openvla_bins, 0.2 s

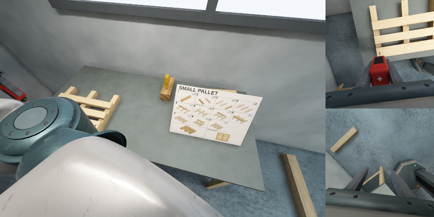R 657 350 301, 0 59 81, -88 39 -28, 76. L -751 -80 641, 0 59 81, 97 19 -14, 42. Base. Head 37 54. Camera 728, 0 -59 -81

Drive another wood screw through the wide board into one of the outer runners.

128 128 128 128 128 128 152 128 134 136 128 128 128 63 128 128 128 128 128
